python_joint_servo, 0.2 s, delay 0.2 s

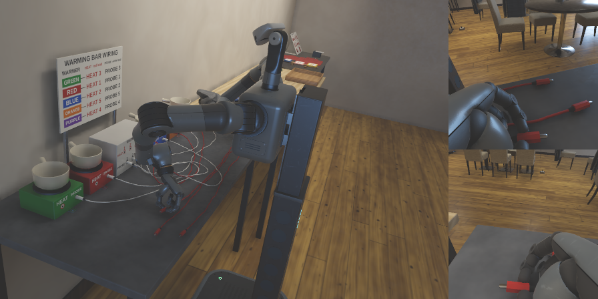R joints 72 96 -120 85 -89 77 25, 280 -606 17, 1 -52 -86, -97 19 -12, 0, tips 16 33 107, 25 55 109, 6 44 66, -13 40 59. L joints 78 67 -116 111 -86 84 68, 293 302 17, 9 51 -86, 99 3 12, 0, tips 16 -33 107, 25 -56 109, 6 -44 67, -13 -40 59. Torso joints 699. Base. Camera -207 1378 827, 25 -88 -41, -93 -33 13
right.servo_j([1.248, 1.670, -2.098, 1.488, -1.553, 1.348, 0.433])
right.gripper.move(0.000)
right.move_thumb(0.016, 0.033, 0.107)
right.move_index(0.025, 0.055, 0.109)
right.move_middle(0.006, 0.044, 0.066)
right.move_ring(-0.013, 0.040, 0.059)
left.servo_j([1.370, 1.173, -2.016, 1.930, -1.494, 1.468, 1.193])
left.gripper.move(0.000)
left.move_thumb(0.016, -0.033, 0.107)
left.move_index(0.025, -0.056, 0.109)
left.move_middle(0.006, -0.044, 0.067)
left.move_ring(-0.013, -0.040, 0.059)
torso.move(0.699)
base.move(0.000, 0.000, 0.000)

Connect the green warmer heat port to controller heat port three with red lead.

right.servo_j([1.300, 1.745, -2.071, 1.560, -1.587, 1.426, 0.438])
right.move_thumb(0.018, 0.036, 0.106)
right.move_index(0.025, 0.051, 0.107)
right.move_middle(0.006, 0.045, 0.065)
right.move_ring(-0.013, 0.042, 0.058)
left.servo_j([1.417, 1.216, -1.996, 1.992, -1.466, 1.517, 1.209])
left.move_thumb(0.018, -0.036, 0.106)
left.move_index(0.025, -0.051, 0.107)
left.move_middle(0.006, -0.045, 0.065)
left.move_ring(-0.013, -0.042, 0.059)
